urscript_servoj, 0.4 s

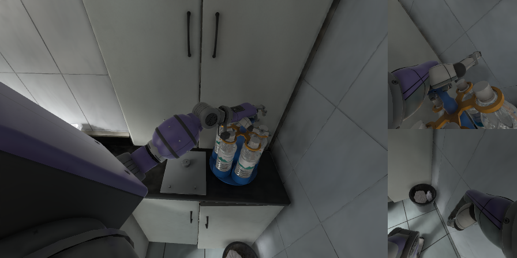R joints -22 27 -25 76 -19 -15 74, 118 -226 605, -14 24 -96, 95 -25 -20, 0, tips 15 39 124, 17 51 125, 7 44 68, -10 41 61. L joints 29 33 -15 101 50 -39 -9, 569 180 1069, 52 -27 -81, -73 35 -59, 5, tips 107 -50 64, 19 -33 74, 4 -106 125, -9 -28 66. Torso joints 540. Base. Head 40 40. Camera 71 56 1444, 58 49 -65, 64 -77 0
servoj([-0.3771, 0.4706, -0.4416, 1.3302, -0.3384, -0.2695, 1.2969]) # right
rq_move(255) # right
set_thumb([0.015, 0.039, 0.124]) # right
set_index([0.017, 0.051, 0.125]) # right
set_middle([0.007, 0.044, 0.068]) # right
set_ring([-0.010, 0.041, 0.061]) # right
servoj([0.5129, 0.5838, -0.2615, 1.7583, 0.8694, -0.6843, -0.1585]) # left
rq_move(242) # left
set_thumb([0.107, -0.050, 0.064]) # left
set_index([0.019, -0.033, 0.074]) # left
set_middle([0.004, -0.106, 0.125]) # left
set_ring([-0.009, -0.028, 0.066]) # left
set_torso([0.540])
set_base([0.000, 0.000, 0.0000])
set_head([0.6977, 0.6995])

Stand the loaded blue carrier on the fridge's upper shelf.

servoj([-0.3892, 0.4651, -0.4300, 1.3151, -0.3492, -0.2457, 1.2999]) # right
rq_move(254) # right
set_thumb([0.015, 0.043, 0.123]) # right
set_index([0.017, 0.047, 0.124]) # right
set_middle([0.007, 0.044, 0.069]) # right
servoj([0.5245, 0.5909, -0.2577, 1.8126, 0.8220, -0.7591, -0.1091]) # left
rq_move(239) # left
set_thumb([0.108, -0.050, 0.064]) # left
set_index([0.019, -0.035, 0.070]) # left
set_middle([0.004, -0.105, 0.125]) # left
set_ring([-0.008, -0.030, 0.058]) # left
set_torso([0.542])
set_base([-0.009, -0.007, 0.0000])
